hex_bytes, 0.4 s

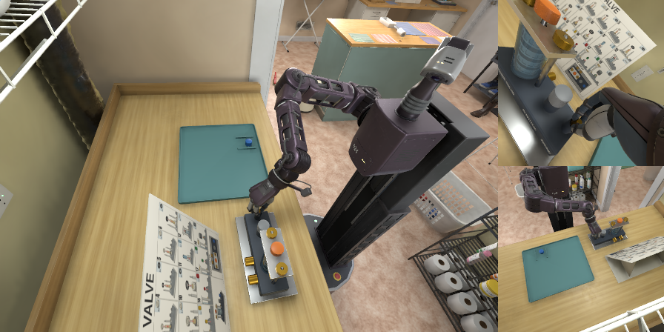R 89 640 368, -1 100 0, -88 0 -48, 4, tips 13 31 105, 20 47 106, 5 49 106, -9 36 47, -19 35 43. Base. Camera 723, 7 76 65, 100 -9 0

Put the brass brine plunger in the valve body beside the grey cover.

800800800800800800B7F80276380B80F8A680580089780A8067F58188037F3821800800800
